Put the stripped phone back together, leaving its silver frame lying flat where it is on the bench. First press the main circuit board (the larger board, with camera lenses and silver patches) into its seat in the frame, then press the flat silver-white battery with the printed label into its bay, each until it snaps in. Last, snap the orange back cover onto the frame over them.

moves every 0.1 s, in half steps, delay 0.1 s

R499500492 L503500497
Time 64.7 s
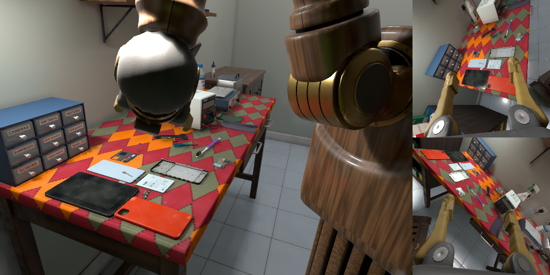C523 R579532449408539502488467593100e706497445 L479532359482546587596527505100e512440333

L498502505495502504500e495502539
L495510519491506510497e491506571
L490520543480514519500e490514624
L486532569471522528497e494532679
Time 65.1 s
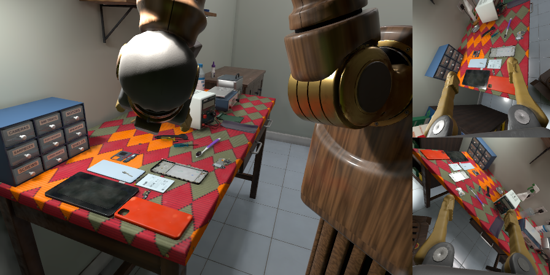C523 R579532449408539501487467593100e706497445 L478533361482548586595530503097e512440335

R497502493 L485540587462530534500e512540701
L485548598459536537500e534544692
L488550601457540538500e555546670
L495550600457544538496e570548653
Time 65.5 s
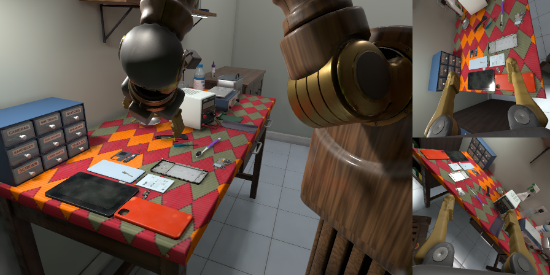C523 R579533449408539501487467594100e706497445 L475539375486562577587545480094e512444360

L500550598457546536500e577552641
L508552595458548533497e584556631
L515552591459550531500e586562620
L522552588460552528500e585560603
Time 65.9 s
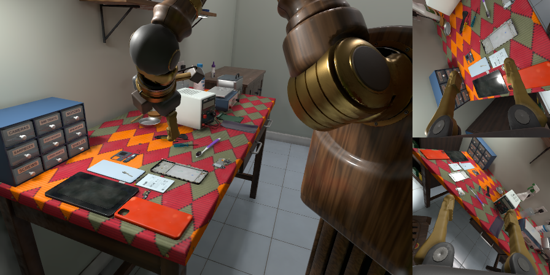C523 R579533449408539501487467594100e706497445 L475548391491576564569551449087e522450380

L530552585461554525500e575548574
L536554580462556523495e562534550
L543554575463558520500e551524533
L548552573465558519500e539520525
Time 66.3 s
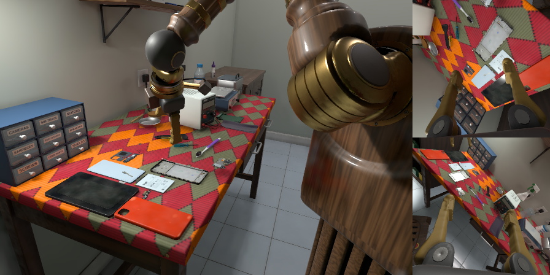C523 R579533449408539501487467594100e706497445 L480556405496588548543544421082e535456392

L556550570466560517500e530520524
L562552565464560513500e524524525
L553542549472550510500e498512512
L534526529483532505497e465494489
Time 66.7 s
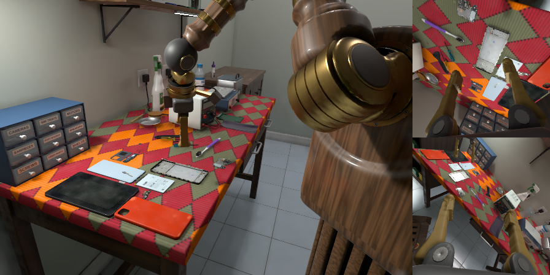C523 R579533449408539501487467594100e706497445 L489565416501596530511529405082e541457394

L516510513493516503497e434478467
L505500502498506501497e417476457
L502498499e416480455
L502498499e421490462
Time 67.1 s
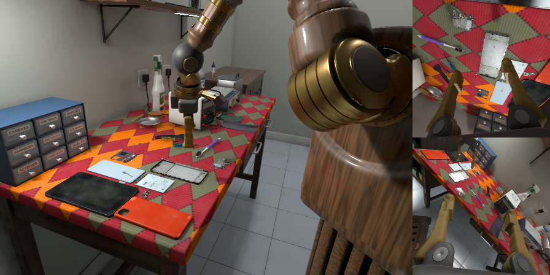C523 R579533449408539501487467594100e706497445 L492567419502597524501524403079e535452388

L520510511496514500500e454512498
L544526527486532502496e504540550
L569542540477548501500
L589552545471558499500
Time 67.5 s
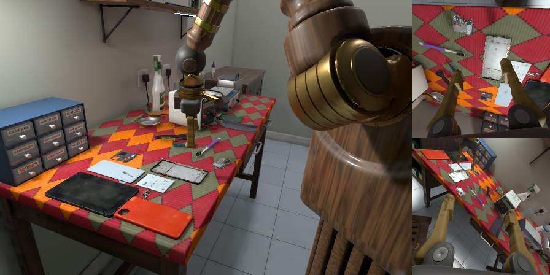C523 R579532449408539501487467593100e706497445 L495569421504598520491520402075e526450381

L597556544470562495500
L600556542471562493497e551584589
L591548535475554493500e525574568
L573538528482544493500e504562550
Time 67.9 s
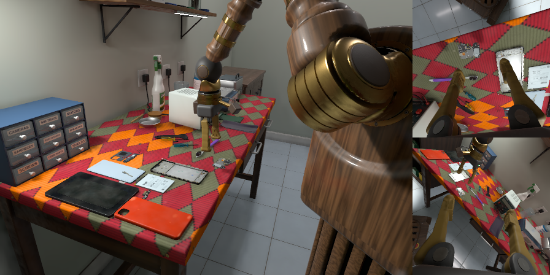C523 R579533449408539501487467594100e706497445 L510578429510600501460505409072e537459395

L548522516489528494500e493548535
Le489536526
L512504502
L504500498500502500500
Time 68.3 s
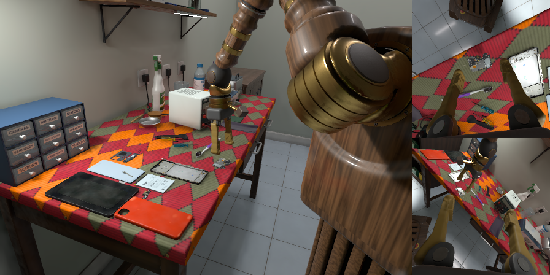C523 R579533449408539501487467594100e706497445 L517582432512599492446500416072e538463399

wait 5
L502498495
hold
hold
hold
L504512498
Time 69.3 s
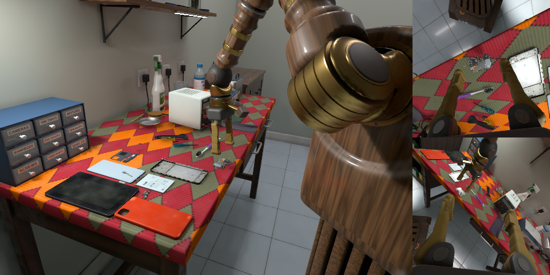C523 R579533449408539501487467594100e706497445 L518582432512599492446500416072e538463399

L508528499
L511548500
L513558499
L510554498
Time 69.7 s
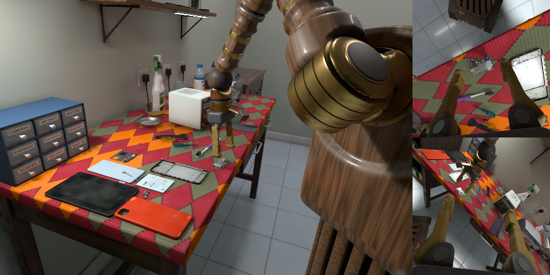C523 R579533449408539501487467594100e706497445 L518586432512599492446500416072e537466401

L507544497
L503532497
L503526497
L501516497
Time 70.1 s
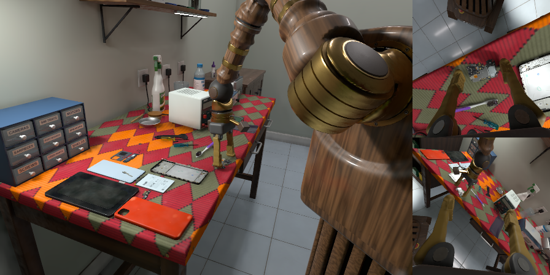C523 R579533449408539501487467594100e706497445 L520594432512599492446500416072e535471404

hold
hold
L501502497500500500481
hold
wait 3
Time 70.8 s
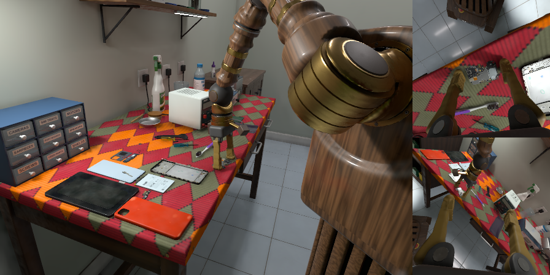C523 R579533449408539501487467594100e706497445 L520595432512599492445500416072e535473405

hold
hold
hold
hold
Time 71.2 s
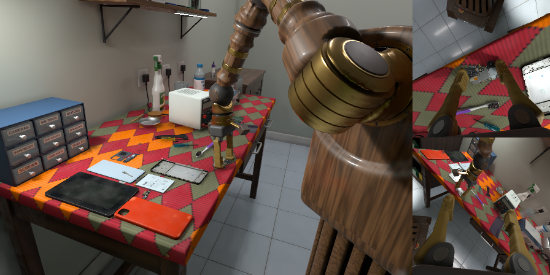C523 R579533449408539501487467594100e706497445 L520595433512599492445500416057e535472405

hold
L499486494500500500494
L498468494502504499500
L484450494504526500500
L470444491508554499500
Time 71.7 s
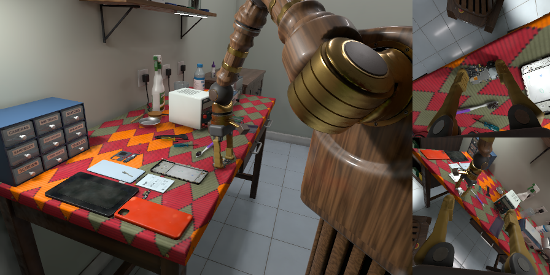C523 R579533449408539501487467594100e706497445 L520594432512599492445500416057e535471404

L454456489511578500500
L445474489512594502500
L443488488512600503500
L442494486512602503500
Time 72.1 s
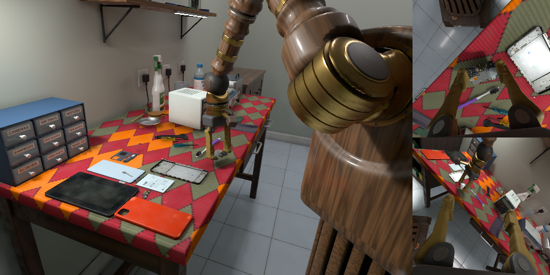C523 R579533449408539501487467594100e706497445 L514587431509599494420504441056e530465399

L440498486510604504500
L440498486510604504500
L440498486509604505500
L441498488508604508500
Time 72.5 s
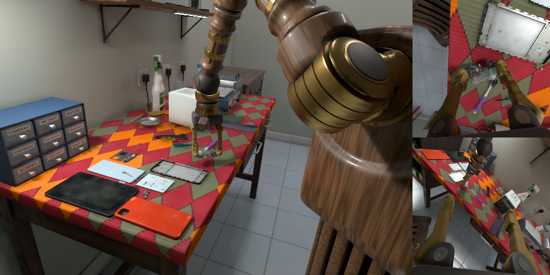C523 R579533449408539501487467594100e706497445 L504587430505600496400505493056e520465395

L440498486508604508500
L441498488506606508500
L440500486504606509500
L440500486502606510500
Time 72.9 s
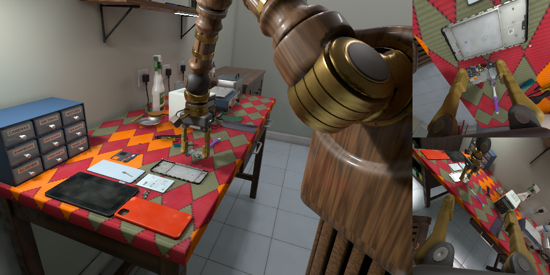C523 R579533449408539501487467594100e706497445 L495586428500600499413500549056e511465390

L440500486502604510500
L443500488499604509500
L443502488498604512500
L442504486497604512500
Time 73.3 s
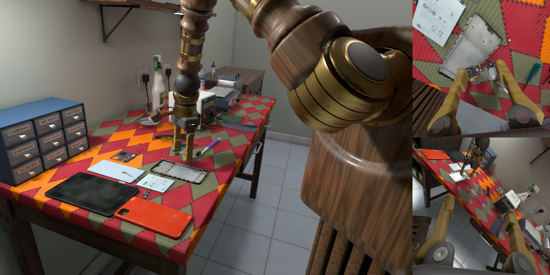C523 R579533449408539501487467594100e706497445 L485587427495600501453496588056e503466385

L440506486497604512500
L443506488495602513500e450542484
L450508489496588510500e458540488
L461506490496570510500e467538494
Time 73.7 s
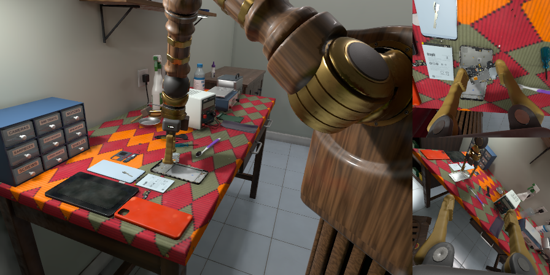C523 R579533449408539501487467594100e706497445 L476588425490599504509497600056e495469379

L475504493497544508500e474534500
L489500494e483530507
Le489526511
hold
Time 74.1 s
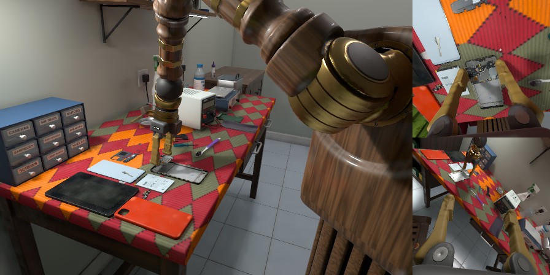C523 R579532449408539501487467594100e706497445 L470589424487599505538500592056e492470377

hold
hold
L501510497500502500500
L501518497
L501524497
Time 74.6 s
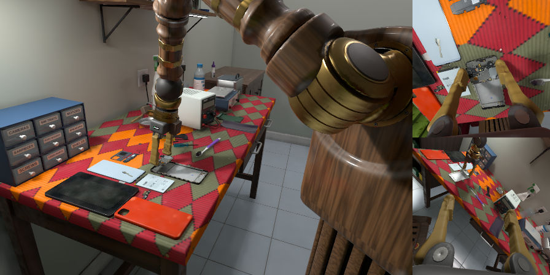C523 R579533449408539501487467594100e706497445 L470589424487599505539501592056e492471377

L501522497
L503518497
L503512497502500499510
L501506497502500499507
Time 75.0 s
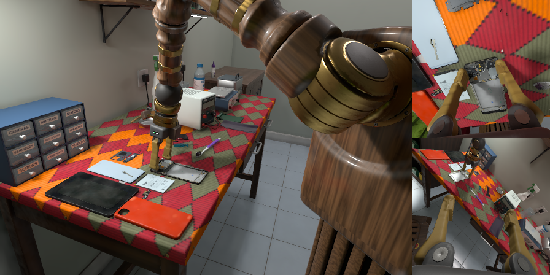C523 R579533449408539501487467594100e706497445 L470593424487599505540501592056e491473379

hold
hold
hold
hold
L513494499
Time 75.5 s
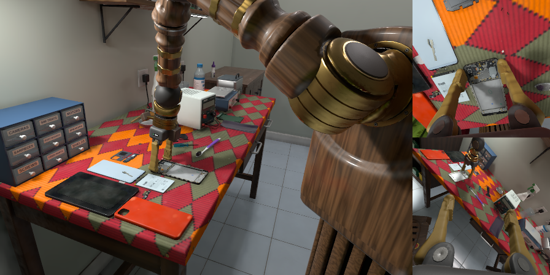C523 R579533449408539501487467594100e706497445 L470594424488599506540500592063e491474379

L520490502501500502460
L519490503501500502460
L513494501500500500461
L506496499500500500500
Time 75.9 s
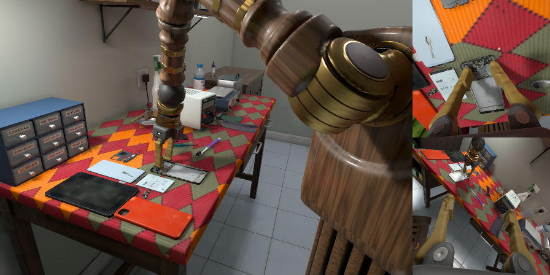C523 R579533449408539501487467594100e706497445 L472593425487599506540500592025e492473380

L504498498
hold
hold
L501506497
L501512497
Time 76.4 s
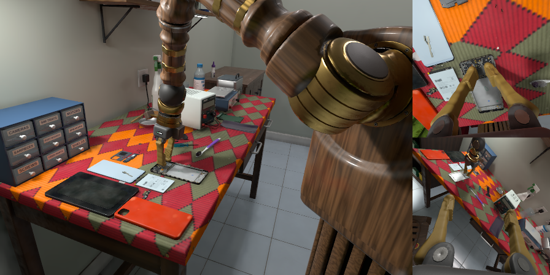C523 R579533449408539501487467594100e706497445 L473592425487599506540500592014e493472380

L501518497
L503522497
L503522497
L503524497
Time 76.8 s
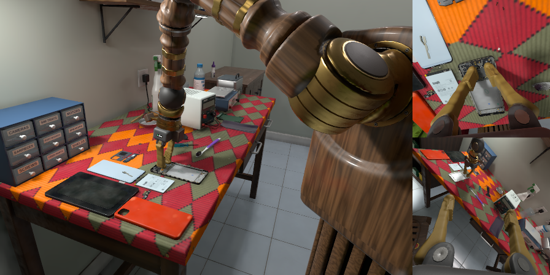C523 R579532449408539501487467593100e706497445 L472595425487599506540500592014e493474381

hold
hold
hold
hold
L501508497
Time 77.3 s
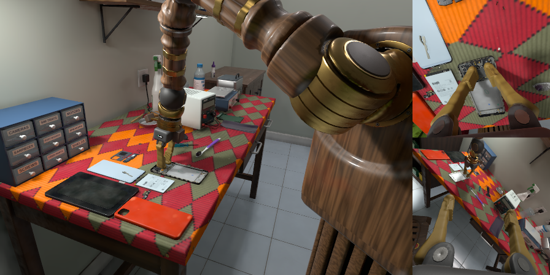C523 R579532449408539501487467593100e706497445 L473595425487599506540500592014e493475382

L499500498
hold
hold
hold
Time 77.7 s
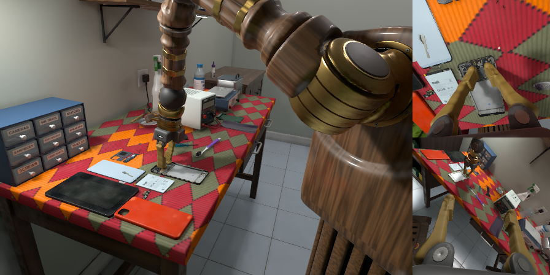C523 R579533449408539501487467594100e706497445 L473595425488599506540500592014e493474381

L499502498
L499500498
L499488498
L500472496501500502507
L501450487502500506500
L503436471505500511525
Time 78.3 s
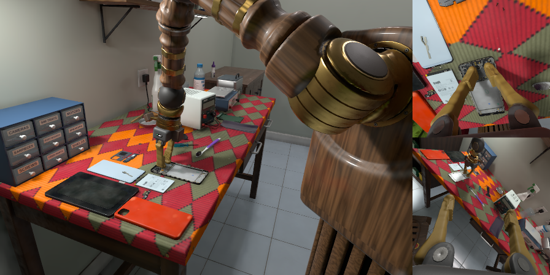C523 R579533449408539501487467594100e706497445 L472594425488599506540500592017e492473380

L502446449509500520500
L501468430511500526500
L503486414511500530525
L504494407511498532500
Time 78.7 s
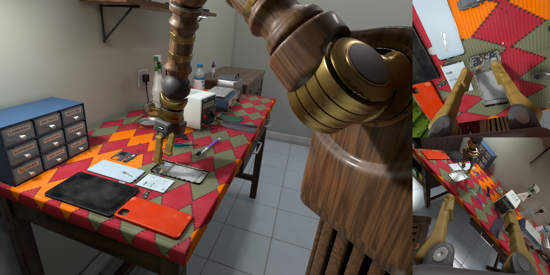C523 R579532449408539501487467593100e706497445 L472586419479597510540499592042e502463381

L502492408514498533500e686574640
L500490424513500531500e635580601
L499490442511500526500e575564559
L498492464507500517500
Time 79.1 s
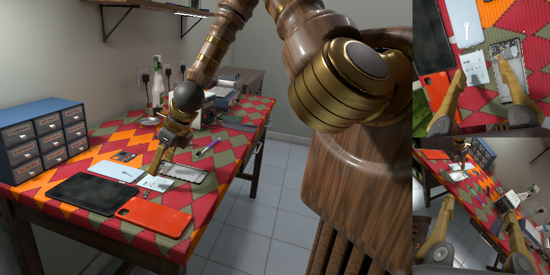C523 R579533449408539501487467594100e706497445 L472585405463592515538500592067e532469402

hold
L501498491
L502500495501502502500
hold
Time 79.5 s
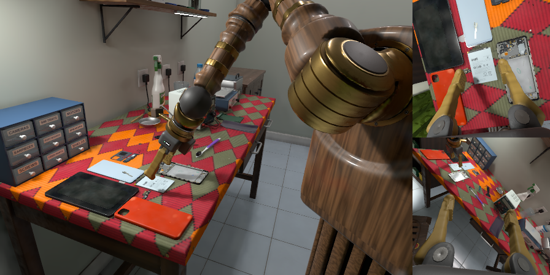C523 R579533449408539501487467594100e706497445 L472584401457588518538500592067e538474406

hold
hold
L502514495e479510502
L502528495e467520505
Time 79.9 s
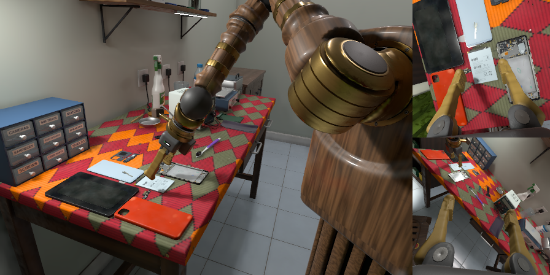C523 R579533449408539501487467594100e706497445 L472584401456588518539500592067e538474406

L503544492e461532510
L503552492499498498500e460540513
L503548492e466540512
L502538495
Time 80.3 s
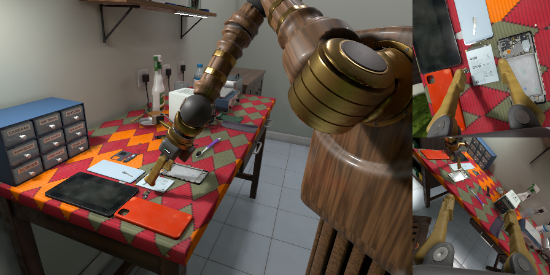C523 R579533449408539501487467594100e706497445 L472590400456588518539500592067e534478407

hold
hold
hold
L503502497500500500490
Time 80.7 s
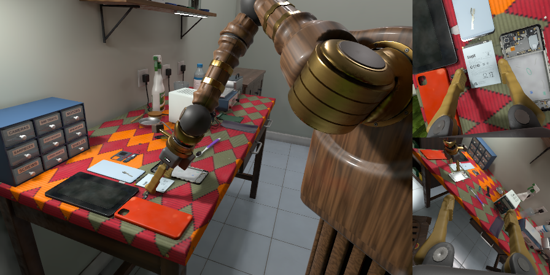C523 R579533449408539501487467594100e706497445 L472594400457588518538500592067e532481409

hold
hold
L501500497
hold
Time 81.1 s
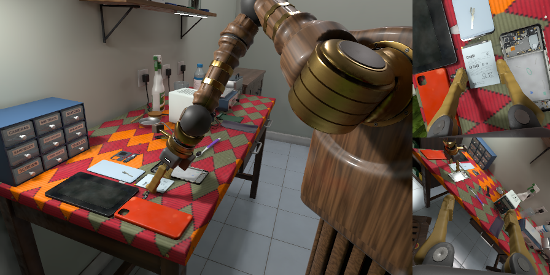C523 R579533449408539501487467594100e706497445 L472594400457588518538500592060e532482409

L501500497500500500495
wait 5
L501502497
hold
hold
hold
Le472492490
Le452480479
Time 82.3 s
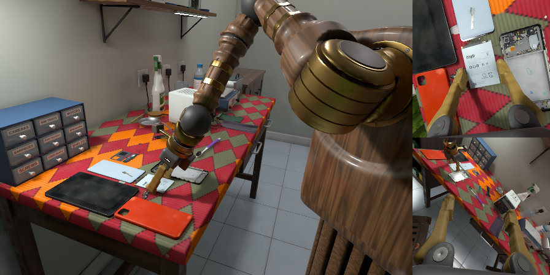C523 R579533449408539501487467594100e706497445 L472594400457588518538500592060e532482409

Le437472470
Le430472464
L503502497e430476463
L503500497e434480463
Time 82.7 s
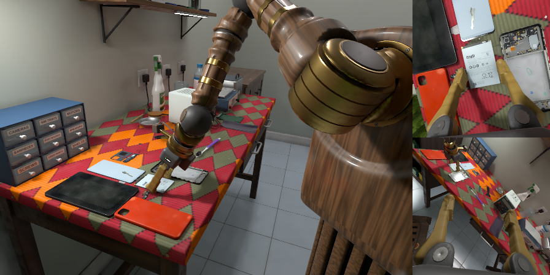C523 R579533449408539501487467594100e706497445 L472594400456588517538501592060e525477405

L503488497
L504474498
L516454506502500499508
L530444520
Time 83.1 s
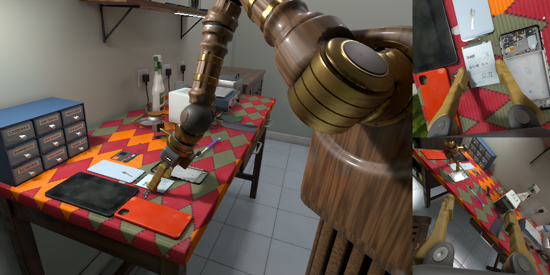C523 R579533449408539501487467594100e706497445 L473593400457588517538500592055e518472399

L534454524
L528474519
hold
hold
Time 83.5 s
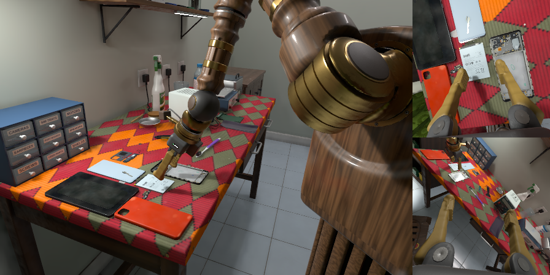C523 R579533449408539501487467594100e706497445 L477586404457588518538500592057e525465397

L501498497
hold
L498502494500500500504
L488510488498500496500
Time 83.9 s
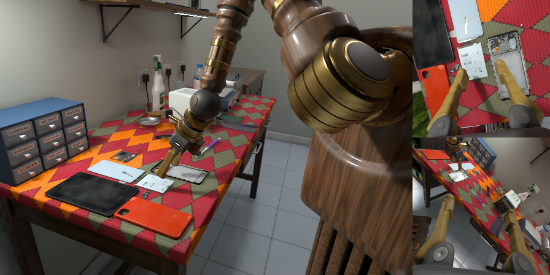C523 R579533449408539501487467594100e706497445 L478586404457588518538500592057e526465397

L479520481498500494506
L469530474497502493500
L470534476497502493500
L479532481
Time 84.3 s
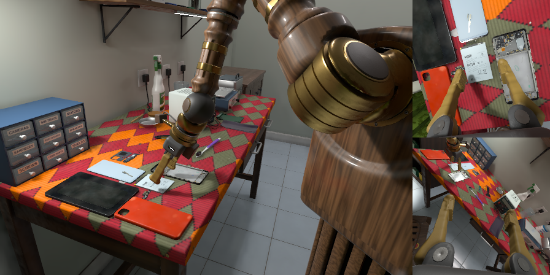C523 R579533449408539501487467594100e706497445 L474589402459590517539500592066e521466396

L489528489
L495526493
L498520496
hold
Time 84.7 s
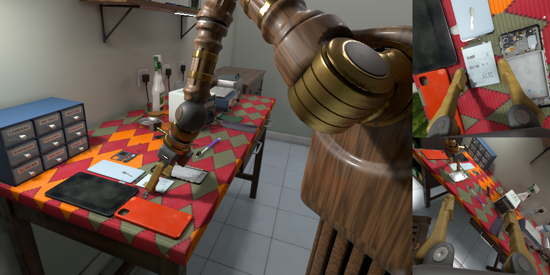C523 R579533449408539501487467594100e706497445 L472594400461591516539500592066e515470396

L501506497
hold
L501500497500500500491
hold
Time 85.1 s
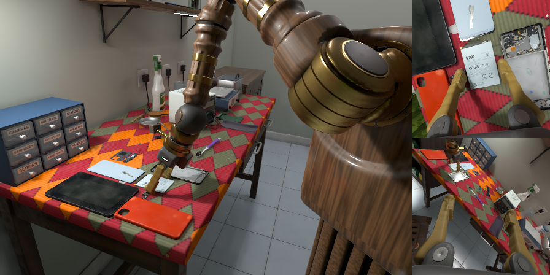C523 R579532449408539501487467594100e706497445 L472595400461591517539500592066e514472397

hold
hold
hold
L500502496500500500494
hold
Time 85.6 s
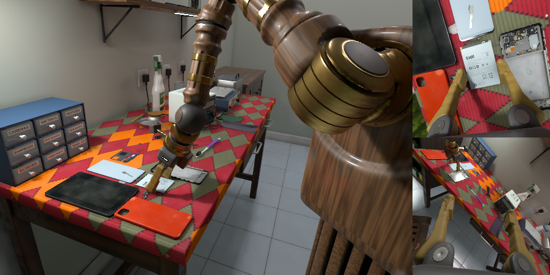C523 R579533449408539501487467594100e706497445 L472595401461591517539500592061e514472397

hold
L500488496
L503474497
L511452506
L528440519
